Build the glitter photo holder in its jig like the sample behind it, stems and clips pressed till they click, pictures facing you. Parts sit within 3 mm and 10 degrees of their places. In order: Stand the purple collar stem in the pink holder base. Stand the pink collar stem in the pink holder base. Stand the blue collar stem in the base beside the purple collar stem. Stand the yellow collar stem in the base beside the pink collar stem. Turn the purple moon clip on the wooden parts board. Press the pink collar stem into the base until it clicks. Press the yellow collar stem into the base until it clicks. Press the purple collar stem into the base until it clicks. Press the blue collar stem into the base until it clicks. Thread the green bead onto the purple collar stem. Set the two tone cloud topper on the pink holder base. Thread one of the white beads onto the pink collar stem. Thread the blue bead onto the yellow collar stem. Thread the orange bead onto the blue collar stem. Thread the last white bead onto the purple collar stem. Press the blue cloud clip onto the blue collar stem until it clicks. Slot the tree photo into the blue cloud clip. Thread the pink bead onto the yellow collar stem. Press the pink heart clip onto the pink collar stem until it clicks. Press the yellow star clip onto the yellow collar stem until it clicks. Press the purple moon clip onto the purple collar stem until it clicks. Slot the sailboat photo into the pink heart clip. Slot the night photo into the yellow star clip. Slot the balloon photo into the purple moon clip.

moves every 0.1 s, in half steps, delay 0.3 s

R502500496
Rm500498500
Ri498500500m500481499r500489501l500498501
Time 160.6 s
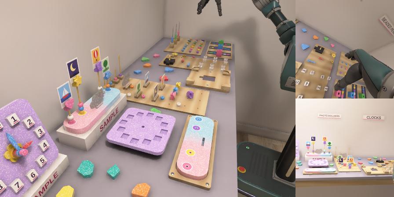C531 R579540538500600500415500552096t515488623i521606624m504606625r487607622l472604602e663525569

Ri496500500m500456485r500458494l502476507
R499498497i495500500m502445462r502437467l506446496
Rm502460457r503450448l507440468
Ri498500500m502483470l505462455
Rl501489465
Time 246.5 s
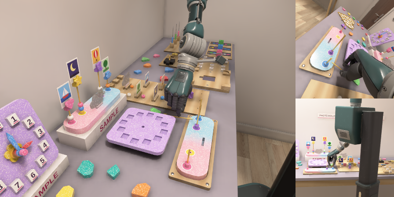C531 R526598389501600500454500411006t515532624i515562626m506544574r490540566l478539560e552500476

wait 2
Rt500505500i501494500
hold
Rt500505500i501494500
Rt500504500i501494500
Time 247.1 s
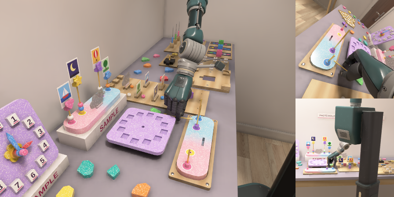C531 R526602389501600499453500412006t515532624i515562626m506544574r490540566l478539560e552504475

Rt500504500i501494499
Rt500504500
Rt500503499i500495499
Rt501507497i501492497m500500498r500500498l501500498
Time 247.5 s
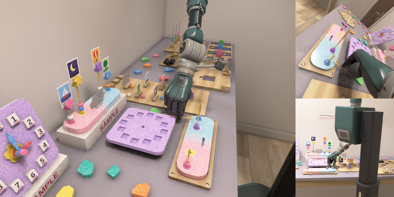C531 R526602389501600499453500412000t515537624i516555626m506544574r490540566l478539560e552504475

Rt501509496i502490496m500500497r500500497
Ri502490497m500500497r500500497l501501497
Rt501509497i501491497m500500497r500500497
Rm500500497r500500497l501500497
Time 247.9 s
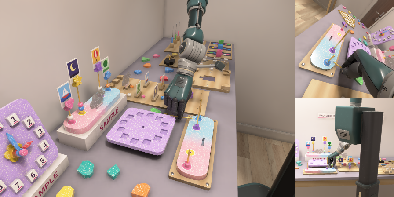C531 R526602389501600499453500412000t515538625i516553626m506544574r490540565l479539559e552504475

Rm500500497r500500497l500500498
R504502499t501507498i501495499m500500497r500500497l500500498
hold
Rt501509498i501496499m500500497r500501498l500501498
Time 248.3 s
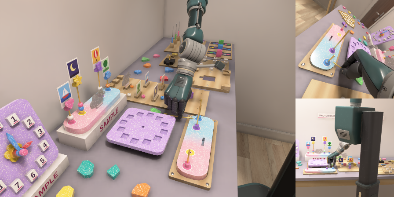C531 R526602389501600499453500412000t515539624i517551625m506544570r490540562l479540556e552504475

R504498499
R504494499
R502492498
R502492498i501492497m500501501r499501500
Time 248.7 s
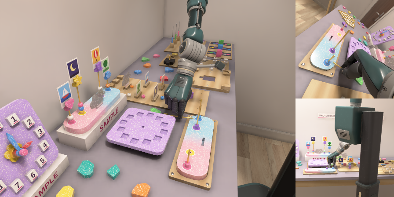C531 R526602389501600499453500412000t515539624i517552626m506544566r490540559l479540553e552504475

Rt500505499
Rt500502500i500498500m500500502r500500501l500500501
Ri499500500m500499504r500499503l500499503
Rt501504499i500502500m500499505r500499505l500499504
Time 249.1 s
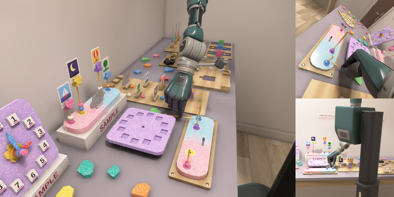C531 R526600389501600499453500412000t515541624i517549625m506544565r490541558l479541553e552503476

Rt501505499i500499500m500500505r500499505l501499504
Rt501505499m500500503
Rt501506498i500497499m500500502r500500502
Rt501508498i501493498m500500497r500501498l500501498
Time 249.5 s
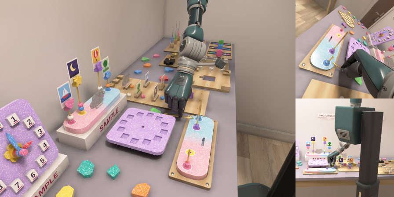C531 R526600389501600499453500412000t514539625i517550625m506543569r490541561l478540555e553503476

Rt501506498i501494498r500500497
Rr500500497
Rt502504499i501497499r500500499
Rt501502499i501500500m500500502r500500501l500499501
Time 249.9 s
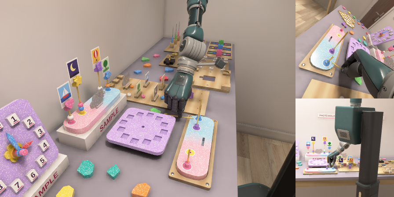C531 R526600389501600499453500412000t514541624i517552626m506544572r490541564l479540557e553503476

Rt501502499i500501500m500500503r500500503l501499502
Rm500500503r500500503l501499503
Rt501503499i499500500m500500502
Rr500500501l500500501
Rt501505499i501499500
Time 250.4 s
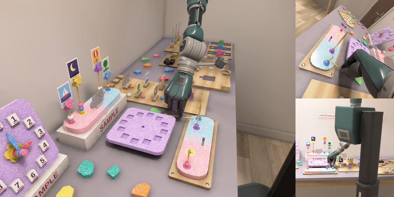C531 R526600389501600499453500412000t514539625i517550625m506544571r490540563l479539557e553503476

Ri501497499
Rt501500499i500501500m500500501
Rt501494499i499508500r500500501l500500501
Rt500491500i498510500m500500501
Rm500500501r500500501
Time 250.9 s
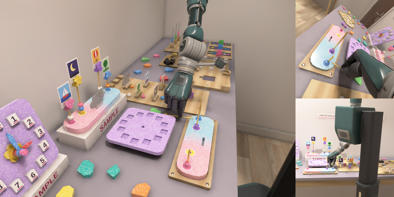C531 R526600389501600499453500412000t514540625i517552626m506544573r490540565l479539559e552503476

hold
hold
Rt501500500
hold
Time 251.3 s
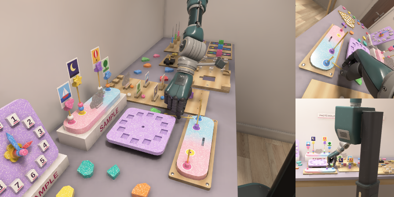C531 R526600389501600499453500412004t514533624i516560626m506544574r490540566l478539559e553503476

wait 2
R504504499500498500500
R504508501500496500500
R504510501500496500500
R504508501
R504506501500498500500
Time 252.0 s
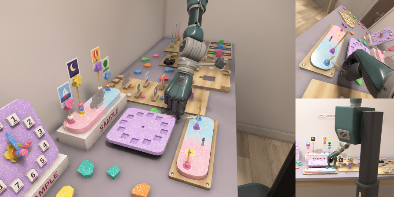C531 R526601389501600499454500411006t515532624i515562626m506544574r490540566l478539559e552503476

hold
hold
R504500497t500501500i500498500
Rt500505500i501495500
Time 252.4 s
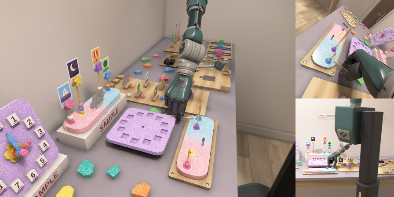C531 R527603390501600499456500410006t515532624i515562626m506544574r490540566l479539559e552503475

Ri501495500
Rt500505500i501494500
Rt500504500i501494500
Rt500504500i501494499
Rt500504500i500496499
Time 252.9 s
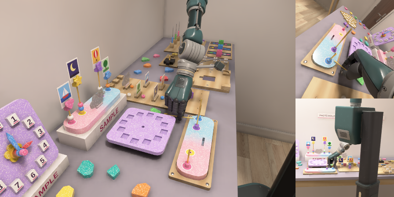C531 R527603390501600499456500410000t515536624i516557626m506544574r490540566l479539559e552503475

Rt500504498i500495498
Rt501508497i501492497m500500497r500500497l501500498
Rt501507497
Ri501492498m500500497r500500497l501500497
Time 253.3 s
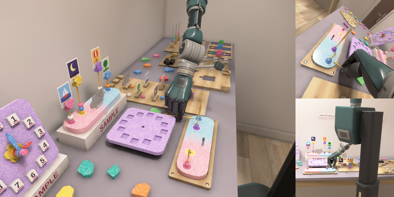C531 R527603390501600499456500410000t515538625i516553626m506544574r490540566l478539559e552503475

Rm500500497r500500497
R502498500m500500497r500500497l500500498
R502494500m500500497r500500497l500500498
R502490498
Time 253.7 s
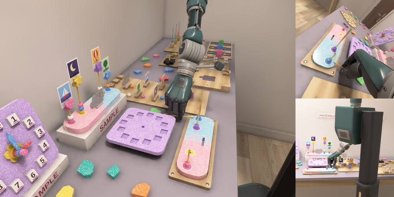C531 R527603390501600499456500410000t515539624i516552626m506544571r490540563l479539557e552503475

R502488498i501494498m500500497r500501498l500501498
R504488499
R504488499
Rt501508498m500501498r499501499l500501499
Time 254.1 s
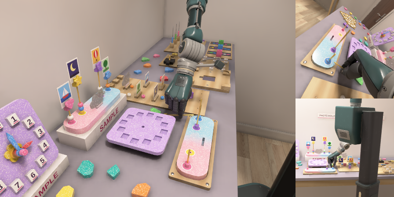C531 R527601390501600499456500410000t515538624i517551626m506544568r490540560l479539554e552503475

R502496498
hold
hold
hold
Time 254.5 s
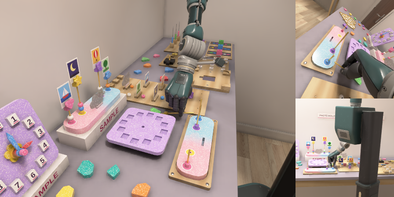C531 R527600390501600499456500410000t515538624i517552626m506544565r490541558l478541553e552501476

hold
hold
R506498501500502502500
R509498503500506502500
R511498504500508500500
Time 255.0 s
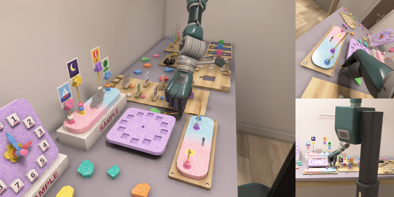C531 R527600390501600499456500410000t515538624i517552626m506545564r490542558l478541553e552501476

R513500506500510500500
R513502506500512500500t501507498i501494498m500500501
R513504506500512500500t501505499i501496499m500500502r500500501l500500501
R509504505
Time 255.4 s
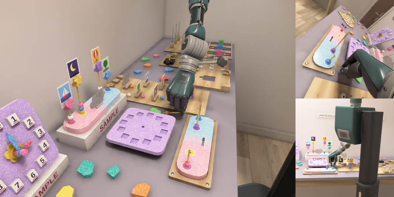C531 R528599391501600499452500412000t515538624i517552626m506545564r490542558l478541553e554503478

R506508501500504502500m500499502r500500502
R504508499m500499502l501499501
R504508497
R502506498
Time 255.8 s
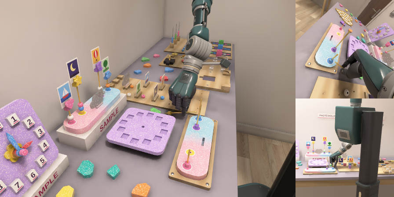C531 R530600392501600499447500415000t515538625i517552626m506545566r490542559l478541553e558505480

R502506498
hold
hold
hold
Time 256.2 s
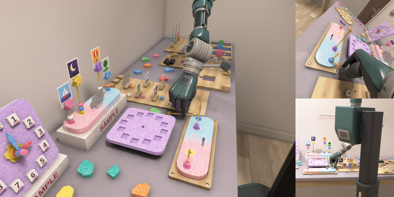C531 R530602392500600499446499416000t515538625i517552626m506544568r490542560l479540554e558507480

Rt501503499i500498499
Rt501500500i500501500
Rt500499500
Rt500499500i500503501
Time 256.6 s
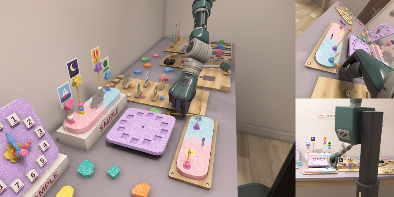C531 R530602392500600499446499416000t515538625i517552626m506544568r490542560l479540554e558507480

Rt500499500i500504501
Rt500498499i499505500
Rt500493499i498511499m500500503r500500502l500500502
Ri498510500m500500504r500498503l500499503
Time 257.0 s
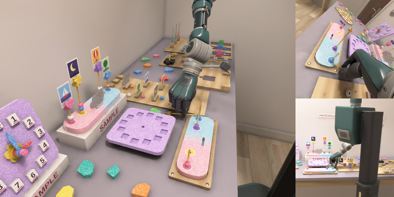C531 R530602392500600499446499416000t515535625i517552626m506544568r490542560l479540554e558507480

Rt500497500i499507499m500500505r500498503
Rt500501500m500500502r500499503l501499503
Rm500500502
Rr500500502
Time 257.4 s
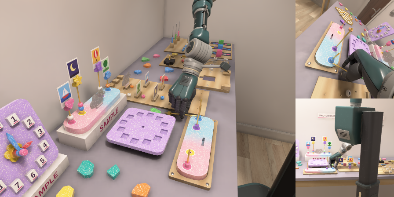C531 R530602392500600499446499416008t515529624i516561626m506544571r490540562l478539557e558507480

hold
Rm500500501r500500501
hold
Rl500500501
hold
R504498499t500497500i500503500
R504494499
R502486500
R502478498
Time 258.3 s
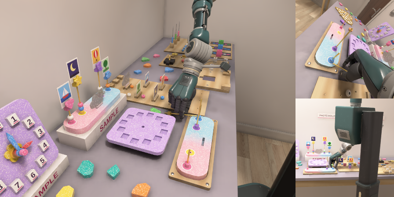C531 R530602392500600499446499416007t515531624i515562626m506544574r490540566l479539560e558507480

R500476500505498503500e496480503
R496478501510496512500e499486504
R492480503514494522500e503496504
R491486506517494525500
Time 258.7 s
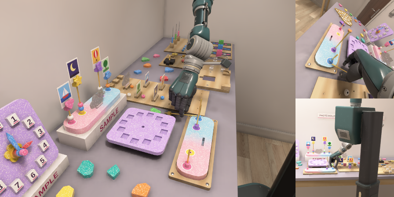C531 R530599392500600499446499416011t515528624i516565626m506544574r490540566l479539560e558506481

R489488506517494527500
R487492506515492528500
R487494506515492530500
R487496508515492530500
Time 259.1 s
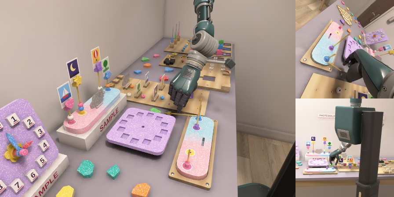C531 R528596393487599508449500414011t515528624i516565626m506544574r490540566l479539560e558505481

R487498506515494530500
R487502506515494530500
R489504506513494526500
R489504506512494522500
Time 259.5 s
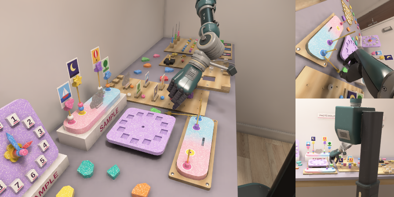C531 R523594396464591518454500411011t515528624i516565626m506544574r490540566l479539560e559507480

R493504505509496517500
R496506503506496513500
R500506500504498510500
R502506500503498508500
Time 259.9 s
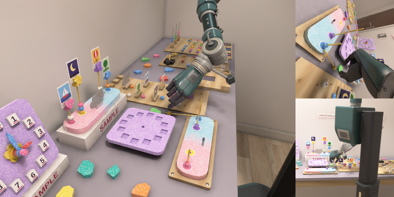C531 R520595397447582524458500409011t515528624i516565626m506544574r490540566l479539560e559511479

R502504500
hold
hold
hold
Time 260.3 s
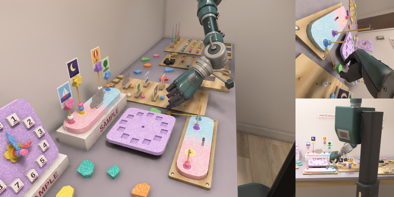C531 R519596398442577525460500408011t515528624i516565626m506544574r490540566l479539560e559513479

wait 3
R502514500500502500500
R504528499
R504538499500502500500e494516487
R504540499500502500500
R502530498
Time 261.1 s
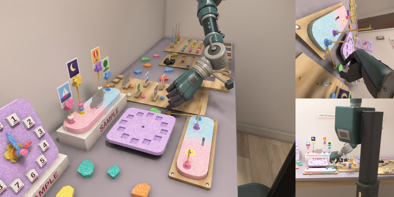C531 R519596398442577525460500408011t515528624i516565626m506544574r490540566l479539560e559514478

R502518498
hold
R504502499
hold
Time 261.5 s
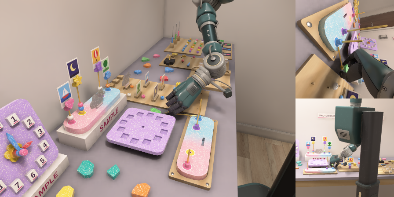C531 R519605398443578526458500409011t515528624i516565626m506544574r490540566l479539560e558518475

hold
Rt500505500i500495500
hold
Ri501494500
Rt500504500i501493499
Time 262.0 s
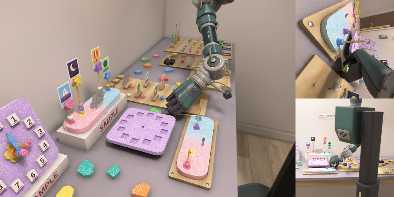C531 R519606398442577526458499409011t515528624i515565625m506544574r490540566l479539560e558518475

Rt500504500i501492499
Ri501492499
Rt501501499i501495498
Rt501506498i502491497m500500498r500501498l500501498
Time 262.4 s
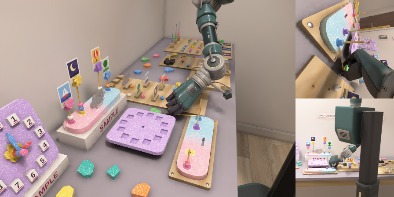C531 R519605397442577526458499409004t515534624i515561626m506544574r490540566l479539560e558518475

Rt501510497i502488496m500500497r500500497l501500497
Ri502489496m500500497r500500497l501501497
Rm500500497r500500497l501501497
Ri502489496m500500497r500500497
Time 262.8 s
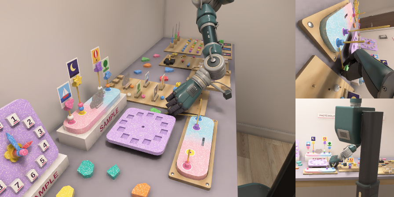C531 R519605398442577526458499409002t515534624i516559626m506544573r490540565l478539559e558518475

Rm500500497r500500497l500500498
Rm500500497r500500497l500500498
hold
R502498502m500500497r500501497l500501498
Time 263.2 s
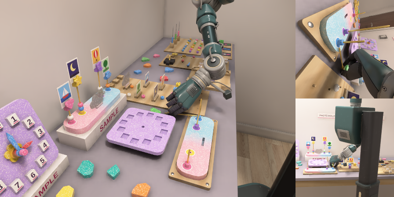C531 R519605398442577526458499409002t515535624i516559625m507544570r490540561l479540555e558518475

R502490502
R502472502m500500497l500501498
R502454498t501506498i501492498m500500497r500501499
R504440497t500504499i500495499m500500499r500502500l501500500
R502430498m500500502r500501502l501500502
